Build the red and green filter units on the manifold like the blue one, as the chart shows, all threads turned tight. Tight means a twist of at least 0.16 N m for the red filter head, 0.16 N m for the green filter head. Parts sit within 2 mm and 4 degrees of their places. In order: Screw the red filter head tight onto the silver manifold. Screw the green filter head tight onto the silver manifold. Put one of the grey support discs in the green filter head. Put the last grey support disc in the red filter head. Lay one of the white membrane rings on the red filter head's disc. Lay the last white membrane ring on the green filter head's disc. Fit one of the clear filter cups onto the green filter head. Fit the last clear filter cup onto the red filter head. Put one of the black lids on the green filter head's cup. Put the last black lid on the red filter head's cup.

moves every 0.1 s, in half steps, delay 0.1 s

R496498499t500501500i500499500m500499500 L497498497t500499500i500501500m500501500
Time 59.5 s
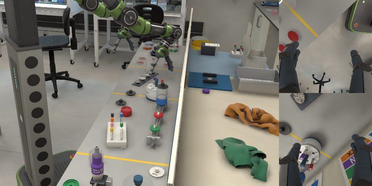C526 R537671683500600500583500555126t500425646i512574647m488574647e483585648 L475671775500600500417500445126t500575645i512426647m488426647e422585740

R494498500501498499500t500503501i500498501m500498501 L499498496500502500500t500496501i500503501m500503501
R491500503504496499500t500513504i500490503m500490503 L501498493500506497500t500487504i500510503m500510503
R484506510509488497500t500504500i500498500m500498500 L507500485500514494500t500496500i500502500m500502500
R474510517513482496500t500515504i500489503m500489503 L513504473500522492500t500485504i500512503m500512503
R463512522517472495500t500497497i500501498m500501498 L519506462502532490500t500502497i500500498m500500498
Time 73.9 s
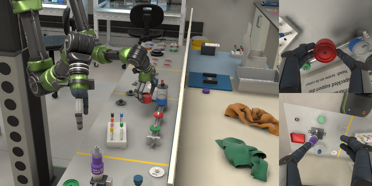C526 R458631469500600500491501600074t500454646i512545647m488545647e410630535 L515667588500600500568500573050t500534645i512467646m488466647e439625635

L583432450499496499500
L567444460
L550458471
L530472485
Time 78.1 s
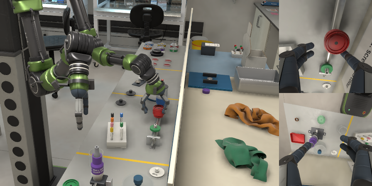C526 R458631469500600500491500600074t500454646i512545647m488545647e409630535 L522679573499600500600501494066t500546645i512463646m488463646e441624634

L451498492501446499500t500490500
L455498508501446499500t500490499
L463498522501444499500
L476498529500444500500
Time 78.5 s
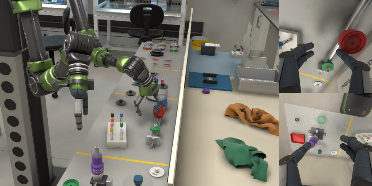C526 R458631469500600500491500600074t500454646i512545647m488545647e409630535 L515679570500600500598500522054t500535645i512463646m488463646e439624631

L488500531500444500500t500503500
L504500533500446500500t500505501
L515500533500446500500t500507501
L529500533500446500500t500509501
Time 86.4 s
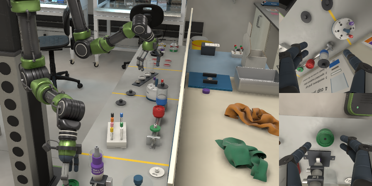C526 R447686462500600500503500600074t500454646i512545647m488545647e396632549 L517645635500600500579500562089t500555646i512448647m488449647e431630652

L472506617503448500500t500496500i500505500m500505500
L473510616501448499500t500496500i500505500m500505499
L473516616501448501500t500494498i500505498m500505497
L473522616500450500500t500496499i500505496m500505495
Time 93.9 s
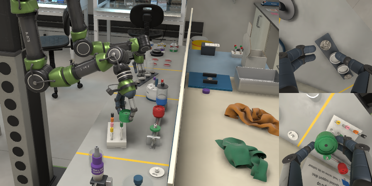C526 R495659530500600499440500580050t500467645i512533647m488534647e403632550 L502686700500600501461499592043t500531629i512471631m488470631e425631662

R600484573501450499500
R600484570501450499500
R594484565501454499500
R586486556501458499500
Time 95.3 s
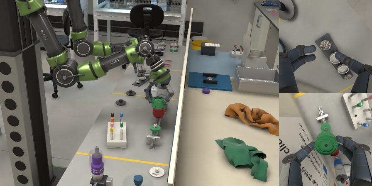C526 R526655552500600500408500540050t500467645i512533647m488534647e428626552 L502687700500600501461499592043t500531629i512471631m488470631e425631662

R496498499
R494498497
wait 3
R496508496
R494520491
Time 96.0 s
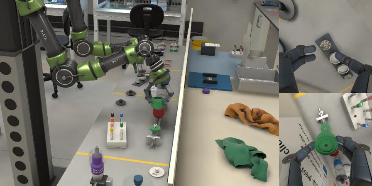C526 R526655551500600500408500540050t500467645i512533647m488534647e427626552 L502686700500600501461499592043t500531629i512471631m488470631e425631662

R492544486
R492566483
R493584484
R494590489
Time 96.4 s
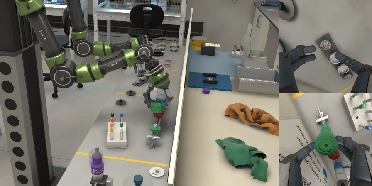C526 R525661550500600500408500540050t500467645i512533647m488534647e425627552 L502686700500600501461499592043t500531629i512471631m488470631e425631662

R496578493
R496558496
R496540499
R497532500
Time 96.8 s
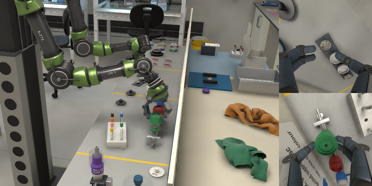C526 R525674548500600500408500540050t500467645i512533647m488534647e422628551 L502686700500600501461499592043t500531629i512471631m488470631e425631662

R497526500
R497520500500508500500
R497512500500546500500
R497506500500588500500
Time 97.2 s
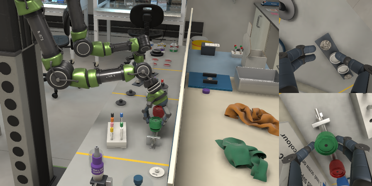C526 R524679548500600500409500541050t500467645i512533647m488534647e422628551 L502686700500600501461499592043t500531629i512471631m488470631e425631662

R499502499499622501500
R499502499497638500500
R500500500497644500500t500510498i500493499m500491498
R501500499496640499500
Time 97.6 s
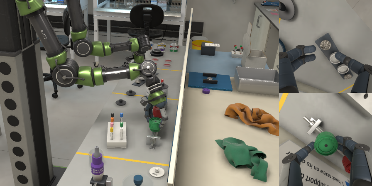C526 R524679548499600501444499583050t500467645i512533647m488534647e429626553 L502686700500600501461499592043t500531629i512471631m488470631e425631662

R501500499497602500500
R500500497497558500500
hold
hold
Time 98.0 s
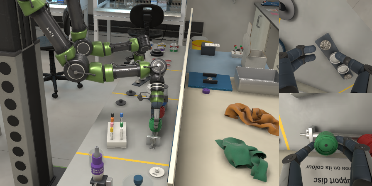C526 R524679548500600500503500600049t500467645i512533647m488533646e439621555 L502687700500600501461500592043t500531629i512471631m488470631e425631662

hold
hold
R501496510t500505499i500496499m500496499
R498492521500496500500t500499500i500499500m500499500
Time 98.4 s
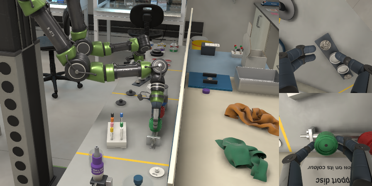C526 R524679548500600500506500600050t500467645i512533647m488534646e439621555 L502686700500600501461500592043t500531629i512471631m488470631e425631662

R488488523500484500500t500499500i500502500m500502500
R474486520500468500500t500499500i500504500m500504500
R459488518500454500500t500501499i500506500m500506500
R447490521500448500500t500502499m500504500
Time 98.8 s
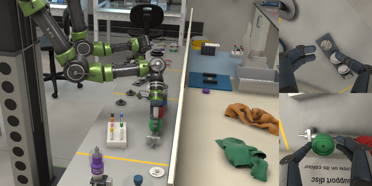C526 R522679551500600500497500600060t500458646i512535646m488535646e437622556 L503687699500600501461499592043t500531629i512471631m488470631e425631662

R446494528500446500500t500504499
R450496532500446500500t500507499
R463496539501446499500t500509499
R476496544501446499500
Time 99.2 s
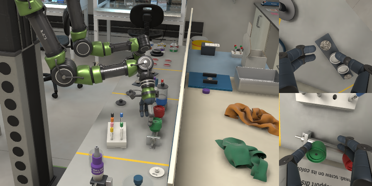C526 R514678554499600499469501595065t500456645i512538646m488538646e425627556 L502686699500600501461499592043t500531629i512471631m488470631e425631662

R490496544501444499500t500509500
R504496541500444500500
R517496531500444500500
R522498520500444500500t500498500
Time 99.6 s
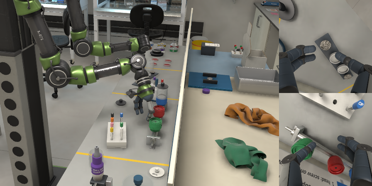C526 R512678561500600499443500582053t500468644i512538646m488538646e418629556 L502686700500600501461499592043t500531629i512471631m488470631e425631662

R528500506501444499500t500496500
R533500493501446499500t500494501
R533500479501446499500t500492501
R533500465500448500500t500491501
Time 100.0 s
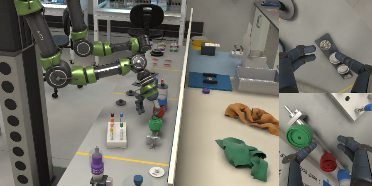C526 R517678563500600500421500561053t500469644i512538646m488538646e418629555 L502686700500600501461500592043t500531629i512471631m488470631e425631662

R529500452500458500500t500489501
R525500442500470500500t500488501
R511500434t500490500
R496500433t500496500
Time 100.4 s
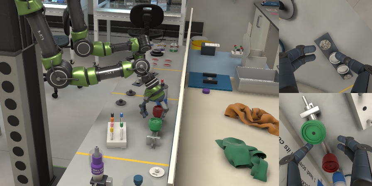C526 R522678557500600500409500541064t500457645i512538646m488538646e420628553 L503687700500600500461500592043t500531629i512471631m488470631e425631662

R481500440t500501500
R468500450t500504500
R455500463t500506500
R445500478t500507500
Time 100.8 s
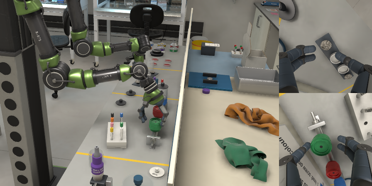C526 R520678547500600500408500540068t500453645i512538646m488538646e418629551 L502686699500600501461499592043t500531629i512471631m488470631e425631662

R441500497t500509500
R439500515t500511500
R447500535t500512500
R460500553t500512499
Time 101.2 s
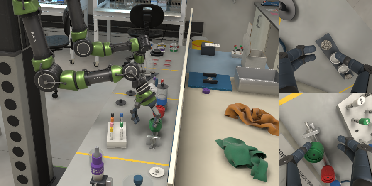C526 R511678545500600499409500541065t500457645i512538646m488538646e410631550 L503686699500600501461499592043t500531629i512471631m488470631e425631662

R481498563t500508499
R502498568t500503500
R521498558
R536500546t500497501
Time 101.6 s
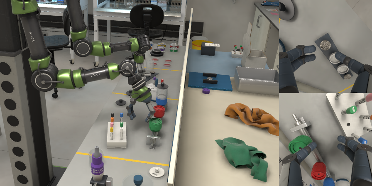C526 R508678555500600499409500541053t500469644i512538646m488538646e406631551 L502686700500600501461500592043t500531629i512471631m488470631e425631662

R546500527t500495501
R555500510t500493501
R555500491t500491501
R553500471t500488501
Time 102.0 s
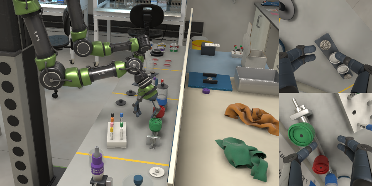C526 R515678561500600500408500540051t500470645i512538646m488538646e413630553 L502686700500600501461500592043t500531629i512471631m488470631e425631662

R540502452t500487501
R526502438t500499501i500496500m500496500
R516504434t500504500i500495500m500495500
R511506436t500501500i500495500
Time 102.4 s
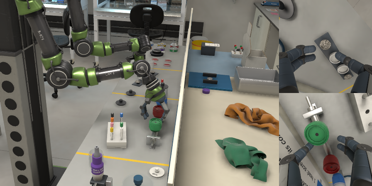C526 R523678555500600500408500539059t500460646i512537646m488536646e420628553 L503687700500600500461500592043t500531629i512471631m488470631e425631662

R505506456500504500500t500500499i500495500m500495500
R503504477500506500500t500501499i500499500m500500501
R501502493499512499500t500505499i500497500m500497500
R503500497499522499500t500510499i500494499m500493499
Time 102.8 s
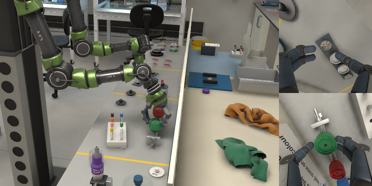C526 R524679548500600500409500541055t500461645i512533646m488534647e422628551 L502686699500600501461499592043t500531629i512471631m488470631e425631662

R501500499500550500500t500513498i500490498m500489498
R501500499500578500500m500489498
R500500500500602500500t500512498i500489498m500486498
R500498500499612499500t500511498
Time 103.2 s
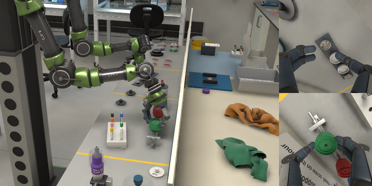C526 R524680548499600500424499565049t500467645i512532646m488534647e424627552 L502686700500600501461499592043t500531629i512471631m488470631e425631662

R501498499499616499500
R501498499499614499500
R506496500497598500500
R504496499497578500500
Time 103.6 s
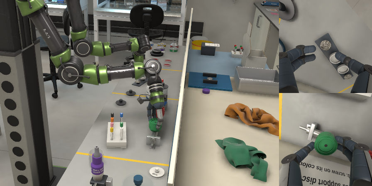C526 R524680548500600501475499597049t500466645i512532646m488533647e432624554 L502686700500600501461499592043t500531629i512471631m488470631e425631662

R506496497499552499500
R501496496499534499500
hold
hold
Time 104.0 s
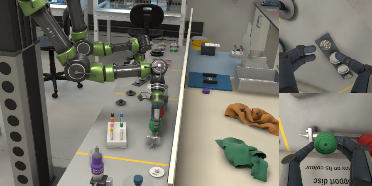C526 R524680549500600500503500600049t500466645i512532646m488532647e439621555 L503687700500600501461499592043t500531629i512471631m488470631e425631662

hold
hold
R499500499500500500500
hold
hold
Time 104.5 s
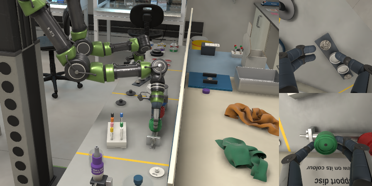C526 R524680549500600500504500600049t500466645i512532646m488532647e439621555 L502687700500600501461500592043t500531629i512471631m488470631e425631662

hold
R499498499500500500500
hold
hold
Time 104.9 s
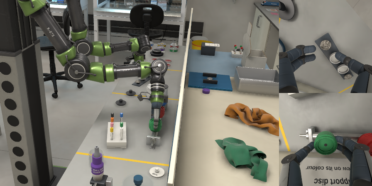C526 R524680549499600500503500600049t500466645i512532646m488532647e439621555 L502687700500600501461500592043t500531629i512471631m488470631e425631662

hold
Rm500489497 L499500499t500499500i500501500m500501500
R500498497500506500500t500505499i500495499m500495499 L499510499t500498500
R501496496500508500500t500499500i500501500m500501500 L499524499t500496499i500504499m500503499
Rt500498500i500502500m500501500 L499544499t500499500i500501500m500501500
Rt500497500i500502500m500502500 L500558500t500501500
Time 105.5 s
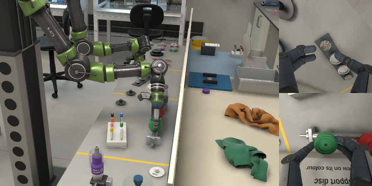C526 R524680548499600500504500600051t500466645i512533646m488533647e439621555 L502688700500600501461499592040t500529629i512472631m488471630e425631662

Rt500496500i500503500m500503500 L500556500499500499500i500499500
Rt500495500i500505500m500507500 L499544499
Ri500506500m500505500 L497526500
Rt500497501i500504500 L497512500500500500500
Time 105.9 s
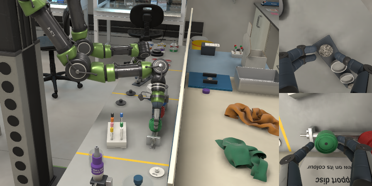C526 R525679548499600500506500600059t500461645i512537647m488537647e440620555 L503697700500600500461500592040t500529629i512472631m488472631e426631662

Ri500501500
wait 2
Lt500496500i500504500m500504500
Li500505500m500505500
Lt500495500i500505500m500505500
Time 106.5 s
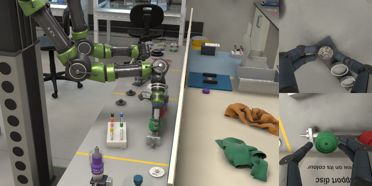C526 R524679548499600500506500600065t500458646i512541647m488540647e440620555 L503699700500600500461500592039t500529629i512473631m488472631e426631662

Lt500496500i500505500m500505500
Lt500496500i500505500m500505500
Lt500496500i500505500m500505500
Lt500499500i500501500m500501500
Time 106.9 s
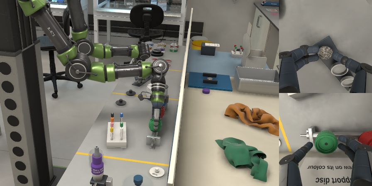C526 R524679548499600500506500600065t500458646i512541647m488540647e440620555 L503699700500600500461500592027t500523629i512479631m488479631e426631662

Lt500498499i500501499m500501499
R497496500 L499498499t500497498i500502498
R497486500 L499488499t500496499i500503499m500503499
R496474499t500497500i500503500m500503500 L499476496500502500500t500497499
R494454497 L496458487500510500500
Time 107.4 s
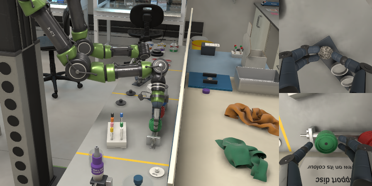C526 R524679548499600500506500600065t500458646i512541647m488540647e440620555 L503698700500600500461500592024t500521628i512480630m488480630e426631662

R490440493t500496500i500504500m500504500 L495442472500520500500t500497499i500503499m500503499
R471438476499502499500 L489440440500532500500t500496498
R445446456 L487448409500540500500t500495498i500504499m500504499
R417466433500502500500 L486462385500544500500
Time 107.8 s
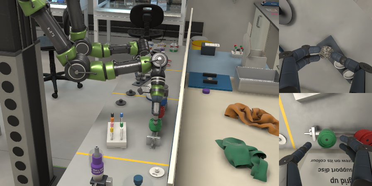C526 R523671547500600500506500600073t500455646i512544647m488544647e438621555 L502691696500600500470500595022t500521629i512481630m488481630e423631661

R398482418 L487470373500548500500t500494498
R389496410500502500500 L487476367499548499500
R385504408500502500500 L489480366499548499500t500494497i500504498m500504498
R385508408 L493480367497548500500
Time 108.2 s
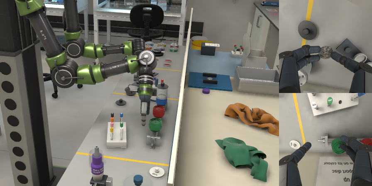C526 R509667535500600500507500600074t500454646i512545647m488544647e425627551 L501685676500600501495499600022t500520629i512481630m488481630e415632659

R384510407 L497480366499548501500
R384510407499502501500 L500480366499548501500
R382512408 L503480366497548500500
R384514410 L506480366497548500500
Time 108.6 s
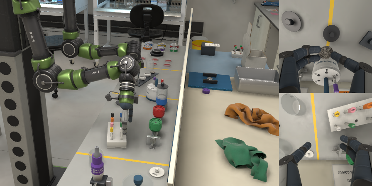C526 R490668520500600500508500600074t500454646i512545647m488544647e408631548 L500682655500600501522499598022t500521629i512482630m488481630e413632659

R388520411499502501500 L508480366497548500500
R398530421 L513480367499550499500
R413540431500502500500 L515480367499550499500
R438542454 L518480367500548500500
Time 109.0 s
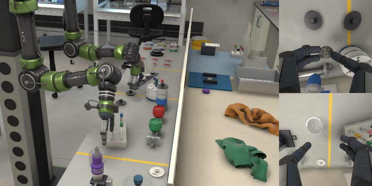C526 R472672506500600500509500600074t500454646i512545647m488544647e394632551 L501679633500600500548500588022t500521629i512482630m488481630e417632657

R463538474 L520478369499548501500
R483524489 L523478369499548501500
R493512496 L524478370497548500500
L527480370497548500500
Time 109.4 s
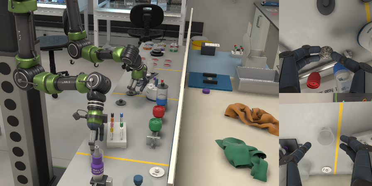C526 R465678499500600501509499600074t500454646i512545647m488544647e389632553 L505676611500600501570500572022t500521629i512482630m488481630e425631650

L528480372499548499500
L531478372499548499500
L534478372499548499500
L537478372497548500500
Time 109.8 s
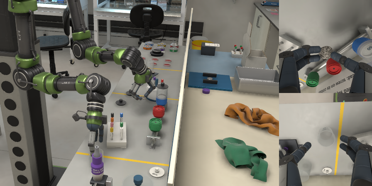C526 R464678499500600500509500600074t500454646i512545647m488544647e388632553 L510673590500600501586500550022t500521629i512482630m488481630e433628640

L538478373499550501500
L541478376500548500500
L541478379499548499500
L539480389499544499500
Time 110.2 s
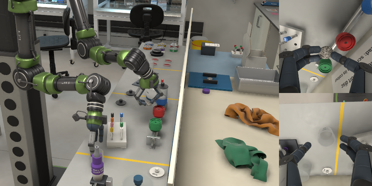C526 R464678499500600500509500600074t500454646i512545647m488544647e388632553 L516670569499600501597500525022t500521629i512482630m488481630e441622628

L536482403497538500500
L528486428497530500500
L519490451497520500500
L510494473499512499500t500493496i500504499m500504499
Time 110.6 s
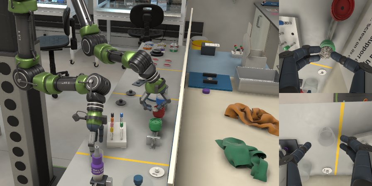C526 R464679499500600500509500600074t500454646i512545647m488544647e388632553 L522667552499600501600501502022t500521629i512482630m488481630e449614617

hold
hold
L499496501499500499500
hold
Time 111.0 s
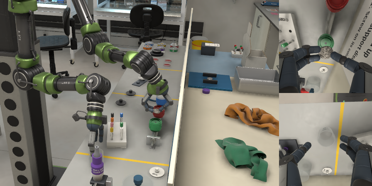C526 R464678499500600500509500600074t500454646i512545647m488544647e388632553 L524666548500600500600500497022t500520629i512481630m488481630e450612615

hold
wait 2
R501498504 L497498506
hold
hold
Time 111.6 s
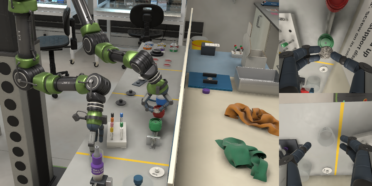C526 R464678499500600500509500600074t500454646i512545647m488544647e388632553 L524666548500600500600500497022t500520629i512481630m488481630e450612615

hold
hold
R497498503 L500506503
L500518503
L499536504
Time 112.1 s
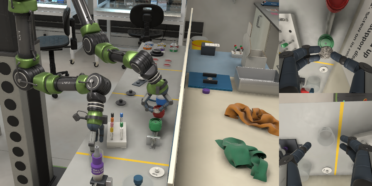C526 R465678499500600500509500600074t500454646i512545647m488544647e388632553 L524667549500600500600500497022t500520629i512481630m488481630e450613615

L499550504
L499552504
L499544504
L497532503
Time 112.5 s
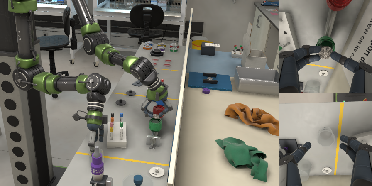C526 R465678499500600500509500600074t500454646i512545647m488544647e388632553 L524674549500600500600500497022t500520629i512481630m488481631e450613615

L499524501500500500500t500495497i500503499m500503499
Lt500498499i500501500m500501500
L499506501t500501500i500499500m500499500
Lt500502500i500498500m500498500
